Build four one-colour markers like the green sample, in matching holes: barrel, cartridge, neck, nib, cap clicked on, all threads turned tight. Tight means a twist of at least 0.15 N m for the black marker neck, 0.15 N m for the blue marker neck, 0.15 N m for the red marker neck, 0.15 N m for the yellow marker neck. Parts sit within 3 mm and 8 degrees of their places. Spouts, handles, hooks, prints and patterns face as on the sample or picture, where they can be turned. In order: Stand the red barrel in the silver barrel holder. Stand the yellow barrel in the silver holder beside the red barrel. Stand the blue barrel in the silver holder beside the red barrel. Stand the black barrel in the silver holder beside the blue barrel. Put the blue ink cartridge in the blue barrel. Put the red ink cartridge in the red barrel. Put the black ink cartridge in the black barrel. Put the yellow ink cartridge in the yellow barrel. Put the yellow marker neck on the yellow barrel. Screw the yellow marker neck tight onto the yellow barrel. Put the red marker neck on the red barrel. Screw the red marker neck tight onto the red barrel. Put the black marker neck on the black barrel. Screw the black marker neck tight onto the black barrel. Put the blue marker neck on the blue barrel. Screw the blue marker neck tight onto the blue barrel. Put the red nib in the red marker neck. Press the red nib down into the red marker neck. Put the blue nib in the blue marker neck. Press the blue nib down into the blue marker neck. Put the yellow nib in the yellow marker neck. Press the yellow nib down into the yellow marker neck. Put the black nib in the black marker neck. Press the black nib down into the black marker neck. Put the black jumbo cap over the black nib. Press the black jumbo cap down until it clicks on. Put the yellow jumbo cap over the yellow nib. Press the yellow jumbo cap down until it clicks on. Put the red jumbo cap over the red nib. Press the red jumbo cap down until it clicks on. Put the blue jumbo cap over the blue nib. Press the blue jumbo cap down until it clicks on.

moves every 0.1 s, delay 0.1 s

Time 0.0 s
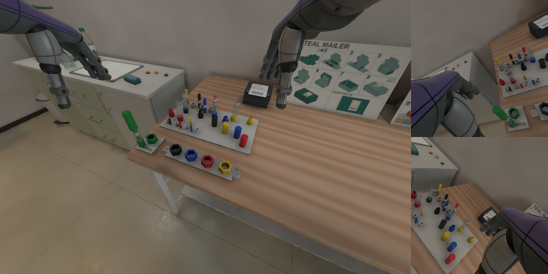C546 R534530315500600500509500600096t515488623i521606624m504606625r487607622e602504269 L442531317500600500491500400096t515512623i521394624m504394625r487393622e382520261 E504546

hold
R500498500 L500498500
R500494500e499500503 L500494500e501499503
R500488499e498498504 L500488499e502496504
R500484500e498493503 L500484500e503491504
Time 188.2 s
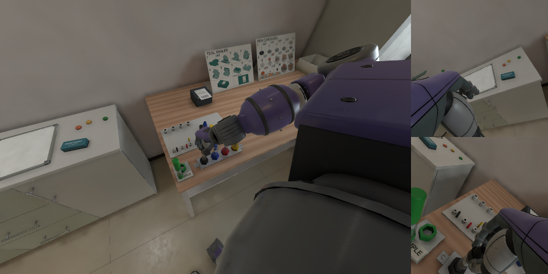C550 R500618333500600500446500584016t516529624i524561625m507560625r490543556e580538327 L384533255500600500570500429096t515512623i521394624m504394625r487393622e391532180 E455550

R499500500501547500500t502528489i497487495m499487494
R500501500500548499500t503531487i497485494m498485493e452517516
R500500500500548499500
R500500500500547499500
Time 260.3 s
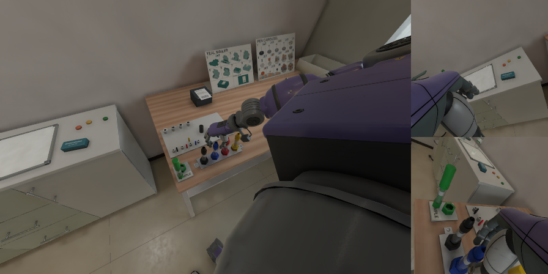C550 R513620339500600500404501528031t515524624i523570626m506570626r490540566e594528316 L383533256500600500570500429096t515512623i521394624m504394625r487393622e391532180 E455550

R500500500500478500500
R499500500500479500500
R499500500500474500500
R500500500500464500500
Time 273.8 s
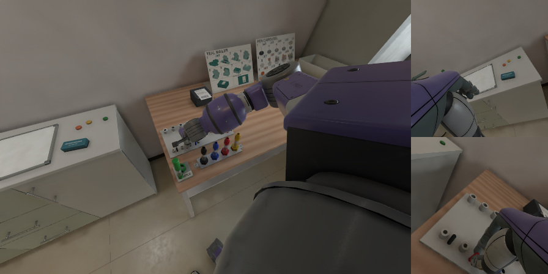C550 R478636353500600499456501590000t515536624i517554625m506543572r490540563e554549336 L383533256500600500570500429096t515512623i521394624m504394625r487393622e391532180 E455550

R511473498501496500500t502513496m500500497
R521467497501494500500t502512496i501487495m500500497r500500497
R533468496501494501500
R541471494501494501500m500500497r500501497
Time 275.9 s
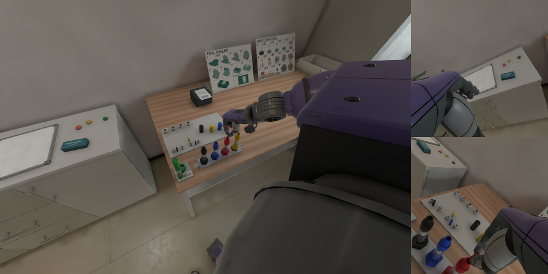C550 R526607346497600503434495575000t515537624i516554625m506545563r490542556e605525301 L383533256500600500570500429096t515512623i521394624m504394625r487393622e391532180 E455550

R500505500
R500504500
hold
R500500500
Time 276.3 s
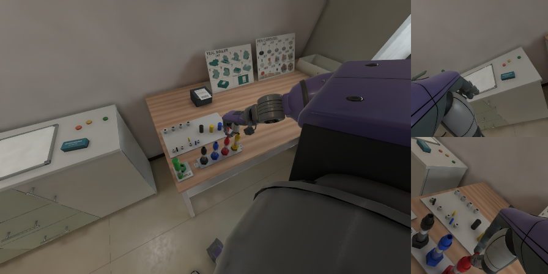C550 R526609346497600504434495575000t515537624i516554625m506545563r490542556e605525301 L383533256500600500570500429096t515512623i521394624m504394625r487393622e391532180 E455550

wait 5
R500500500t503511497i502489496r500501500
Rt501505499i501495499
Rt500499500i500501500r500499500
R500501500499499500500r500499500
R498502497497499501500t500498500i500501500
R497503494494500503500t500498500i500502500
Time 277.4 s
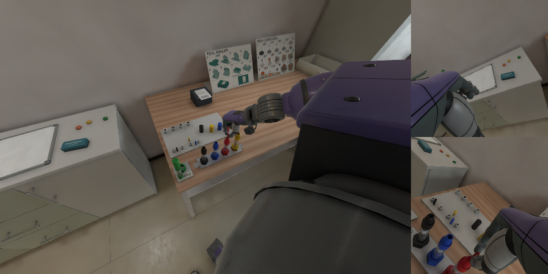C550 R526609346496600502433496575000t515535624i516556626m506545562r490542556e605525301 L383533256500600500570500429096t515512623i521394624m504394625r487393622e391532180 E455550

R498504492493500503500t500496500i499504500
R500505492494500503500t500491500i499511499m500499505r500499504
R501506494t500486500i499516500m500499504r500499505
R501506497t500489500m500499507r500500507
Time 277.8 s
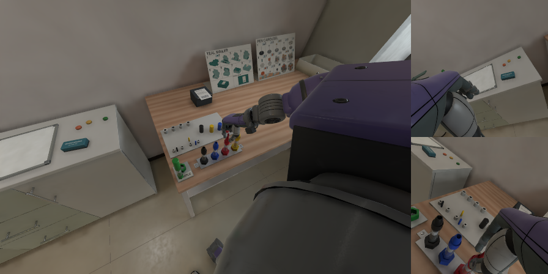C550 R525611342492599493434500575009t515529624i516562625m506544565r490541558e604524302 L383533256500600500570500429096t515512623i521394624m504394625r487393622e391532180 E455550

R500504499t500494500r500499506
R500503500m500500506r500499505
R500503500m500500505
R501503500m500500502
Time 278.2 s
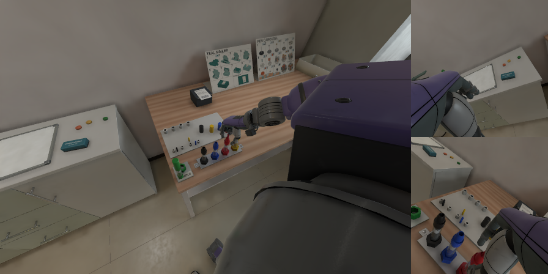C550 R525613341492599493434499575023t515520624i515573626m506543572r490540565e604525302 L383533256500600500570500429096t515512623i521394624m504394625r487393622e391532180 E455550

R501503499m500500502
R500503499499500500500
R500504500
R501505500m500501502
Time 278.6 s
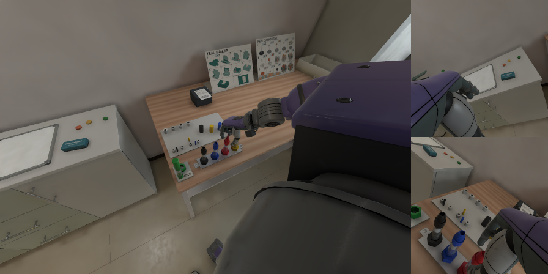C550 R525614341492599493434500575023t515520624i515573626m506543573r490540566e604525303 L383533256500600500570500429096t515512623i521394624m504394625r487393622e391532180 E455550

R501506499
R502507499m500501503
R502508499m500501504
R502509500
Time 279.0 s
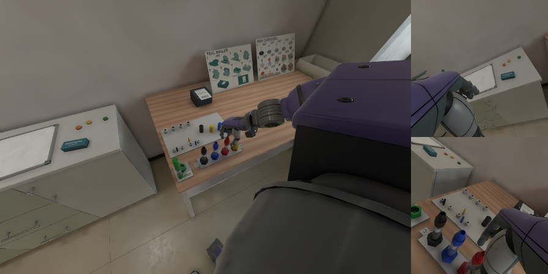C550 R525614341491599494433499575023t515520624i515573626m506543571r490540566e604525303 L383533256500600500570500429096t515512623i521394624m504394625r487393622e391532180 E455550

R502510499
R502510499m499501505
R502511499m499500507
R503512500m499500508
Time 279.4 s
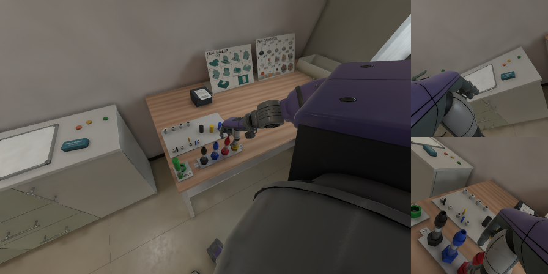C550 R525615341491599494433499575023t515520624i515573626m506544570r490540566e604526304 L383533256500600500570500429096t515512623i521394624m504394625r487393622e391532181 E455550

R503512500m500500509
R503512500
R503513500m500502511
R501510501m500502507
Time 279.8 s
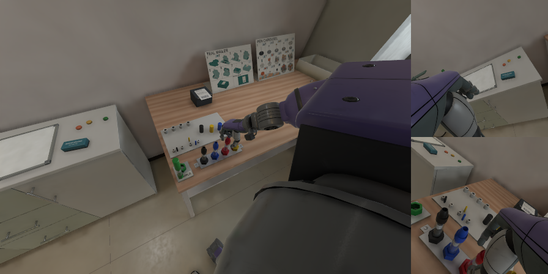C550 R525617341492599494433499575022t515520624i515573626m506542574r490540565e603527304 L383533256500600500570500429096t515512623i521394624m504394625r487393622e391532181 E455550

Rm500502505
Rr500500503
Rm499501504
Rm499501503
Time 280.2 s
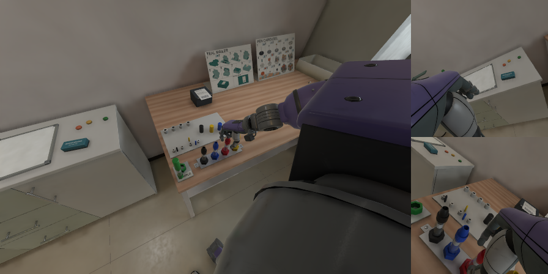C550 R525618341492599494433499575023t515520624i515573626m507543577r490540564e603527305 L383533256500600500570500429096t515512623i521394624m504394625r487393622e391532181 E455550

Rr500500503
R501502500
R501499500m500501502r500500504
R500496500m500500501
R500494501
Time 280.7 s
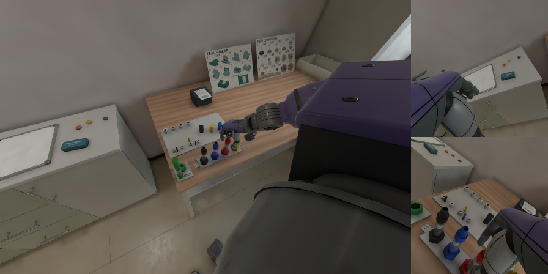C550 R525617341492599493434500575023t515520624i515573626m506544579r490540567e603527304 L383533256500600500570500429096t515512623i521394624m504394625r487393622e391532180 E455550

R500496501500500500500
Rm500500499r500500499
Rm500500498r500500498
Rm500500498
Rm500500497
Rt500503500i499496500m500500497
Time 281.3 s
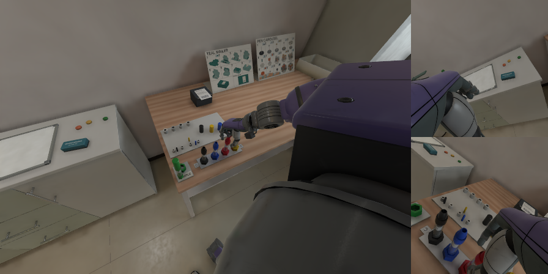C550 R525615341492599493434500575023t515520624i515573626m506544577r490540567e603526304 L383533256500600500570500429096t515512623i521394624m504394625r487393622e391532180 E455550

R500497500t501502500i500497500
R500493500t501507499i501493499m500500497r500500498
R500487499t501512498i502488497m500500497r500500497
R500483500t500501500i500499500m500500501r501500500
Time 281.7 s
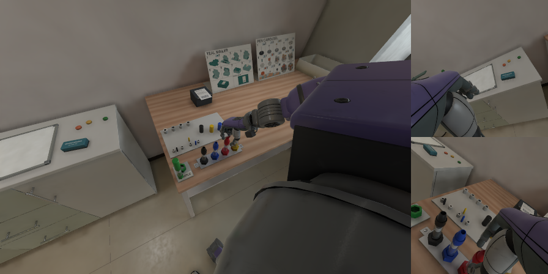C550 R525613341492599493434500575016t515525624i516568625m506544573r490540565e604525303 L383533256500600500570500429096t515512623i521394624m504394625r487393622e391532180 E455550

R500482500t499499500i499500500m500500501r500500501
R501483500t499495501i498505501m500500502r500500502
R503487504503500497500
R504491508505500494500
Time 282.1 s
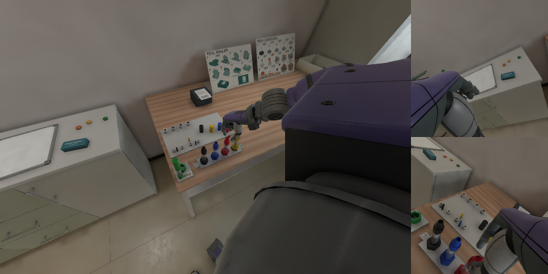C550 R525606341493600494434500575015t515526624i515567625m506544574r490540566e605521300 L383533256500600500570500429096t515512623i521394624m504394625r487393622e391532180 E455550

R504495507504500495500
R503499505503500497500i500501500
R501500503502500498500
hold
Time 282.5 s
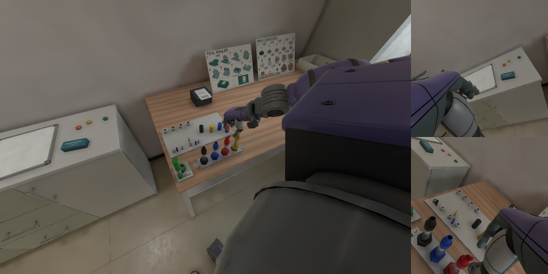C550 R527604344499600499434500575016t515525624i515568625m506544574r490540566e605521300 L383533256500600500570500429096t515512623i521394624m504394625r487393622e391532180 E455550

hold
R500500500500493500500e501499499
R500501500500486500500
R501501501500484500500
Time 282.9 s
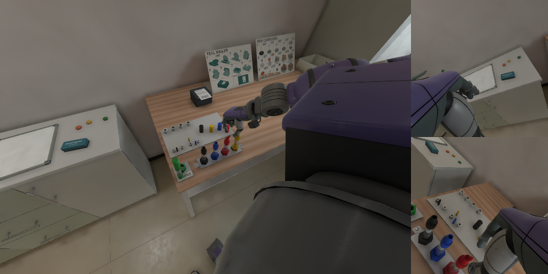C550 R527604344500600500428500570016t515525624i515568625m506544574r490540566e605521300 L383533256500600500570500429096t515512623i521394624m504394625r487393622e391532180 E455550

R501501501500484500500
R500500501500485500500
R500500501500484500500
R500500501500484500500
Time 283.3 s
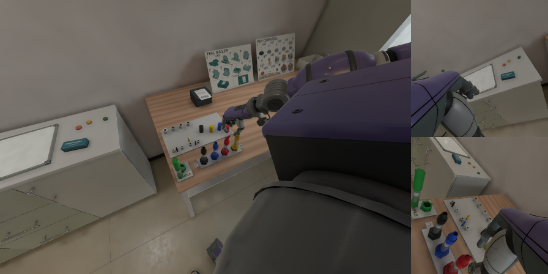C550 R527604344500600500414500551016t515525624i515568625m506544574r490540566e603516302 L383533256500600500570500429096t515512623i521394624m504394625r487393622e391532180 E455550

R501500501500484500500
R501500501500484500500
R500500501500484500500
R500500500500483500500
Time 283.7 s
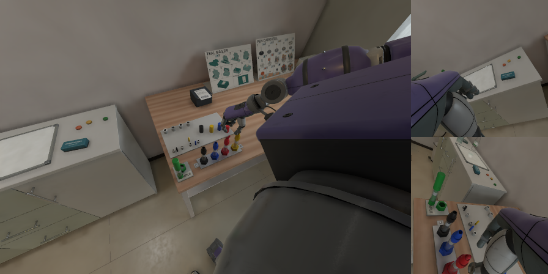C550 R528604345500600500404500529016t515525624i515568625m506544574r490540566e601515304 L383533256500600500570500429096t515512623i521394624m504394625r487393622e391532180 E455550

R500500500500483500500
R500500501500483500500
R500500501500484500500
R500500501500490500500
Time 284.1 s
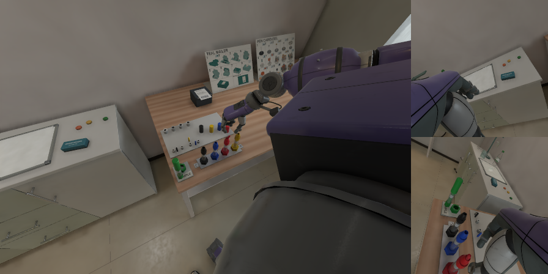C550 R528604346500600500400500504016t515525624i515568625m506544574r490540566e601520306 L383533256500600500570500429096t515512623i521394624m504394625r487393622e391532180 E455550

R500500500500496500500
hold
hold
Rt500502500i500499500
R500499500500499500500t500505500i500496500
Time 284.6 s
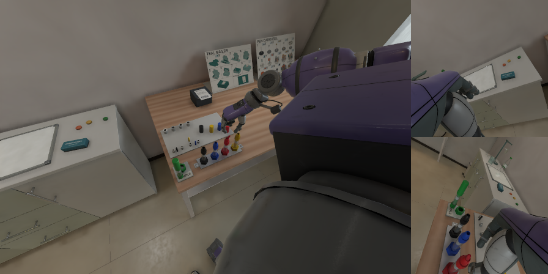C550 R528604345500600500400500497016t515525624i515568625m506544574r490540566e601521307 L383533256500600500570500429096t515512623i521394624m504394625r487393622e391532180 E455550

R501499499500493500500
R502499498500487500500t500504500i500496500
R501500498500484500500t500504500i500496500
R501500497500483500500i500496500
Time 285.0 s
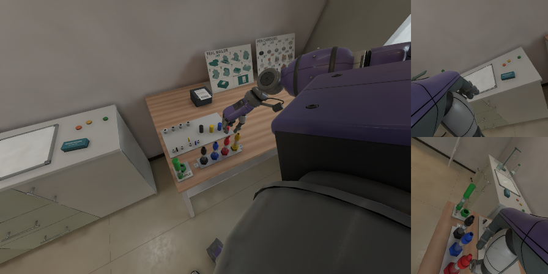C550 R528604345500600500401500483009t515530624i515564625m506544574r490540566e600522308 L383533256500600500570500429096t515512623i521394624m504394625r487393622e391532180 E455550

R502500497500483500500t500503500i500496500
R501500497500483500500t500503500i500496500
R501500498500483500500t500504500i501496500
R502500498499483500500i501496500
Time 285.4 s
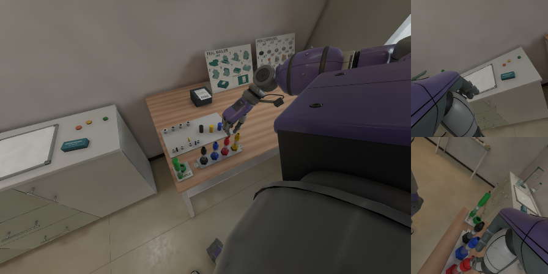C550 R529604344500600500408500461004t515533624i516560625m506544574r490540566e598524311 L383533256500600500570500429096t515512623i521394624m504394625r487393622e391532180 E455550

R502500497499483499500t500504500i501496500
R501500497500484499500t500504500i500496500
R501500497500484500500t500504500i500496500
R501500498500484500500t500504500i500496500
